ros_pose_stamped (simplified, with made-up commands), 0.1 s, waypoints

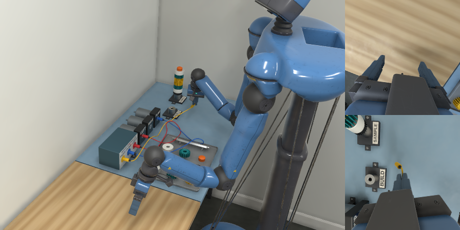R 368 -468 952, 3 -37 -93, -100 -8 0, 4. L 459 406 966, 23 12 -97, 1 -99 -12, 94. Base. Camera 181 1439 2012, 14 -84 -52, -98 -20 7
right_pose: {position: {x: 0.3675, y: -0.4676, z: 0.9519}, orientation: {x: 0.721, y: -0.666, z: 0.140, w: 0.127}}
right_gripper: {position: 0.0037}
left_pose: {position: {x: 0.4590, y: 0.4063, z: 0.9661}, orientation: {x: -0.991, y: 0.000, z: -0.116, w: 0.059}}
left_gripper: {position: 0.0940}
base: {forward: 0.0000, left: 0.0000, turn_left: 0.000}

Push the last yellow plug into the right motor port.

right_pose: {position: {x: 0.3510, y: -0.4720, z: 0.9208}, orientation: {x: 0.695, y: -0.694, z: 0.134, w: 0.135}}
right_gripper: {position: 0.0041}
left_pose: {position: {x: 0.4590, y: 0.4060, z: 0.9660}, orientation: {x: -0.992, y: 0.000, z: -0.112, w: 0.055}}
base: {forward: 0.0000, left: -0.0001, turn_left: 0.000}
